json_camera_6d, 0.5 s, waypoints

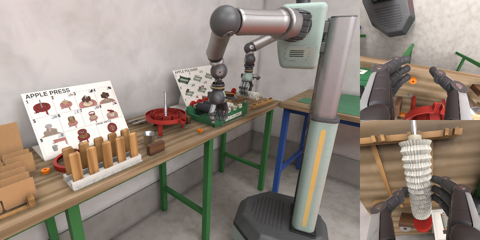R 491 -203 1745, 1 94 34, -73 24 -64, 47, tips 0 -33 145, 23 31 146, 0 31 146, -23 32 146. L 180 -3 1161, 1 94 34, -63 27 -73, 40, tips 0 30 145, 23 -28 146, 0 -28 147, -23 -28 146. Base. Camera 499, -1 -94 -34
{"right": {"position": [0.491, -0.203, 1.745], "rotation": [0.682, 0.242, -0.691, -0.732, 0.240, -0.638], "gripper": 0.047, "thumb": [0.000, -0.033, 0.145], "index": [0.023, 0.031, 0.146], "middle": [0.000, 0.031, 0.146], "ring": [-0.023, 0.032, 0.146]}, "left": {"position": [0.180, -0.003, 1.161], "rotation": [0.777, 0.202, -0.597, -0.630, 0.269, -0.729], "gripper": 0.040, "thumb": [0.000, 0.030, 0.145], "index": [0.023, -0.028, 0.146], "middle": [0.000, -0.028, 0.147], "ring": [-0.023, -0.028, 0.146]}, "base": [0.000, 0.000, 0.000]}

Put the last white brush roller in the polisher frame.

{"right": {"position": [0.440, -0.235, 1.659], "rotation": [0.692, 0.236, -0.683, -0.718, 0.119, -0.686], "gripper": 0.032, "thumb": [0.000, -0.017, 0.141], "index": [0.023, 0.023, 0.144], "middle": [0.000, 0.023, 0.144], "ring": [-0.023, 0.023, 0.144]}, "left": {"position": [0.180, -0.002, 1.161], "rotation": [0.777, 0.202, -0.597, -0.630, 0.270, -0.728], "gripper": 0.041, "thumb": [0.000, 0.030, 0.145], "index": [0.023, -0.027, 0.147], "middle": [0.000, -0.029, 0.147], "ring": [-0.023, -0.028, 0.147]}, "base": [0.000, 0.000, 0.000]}
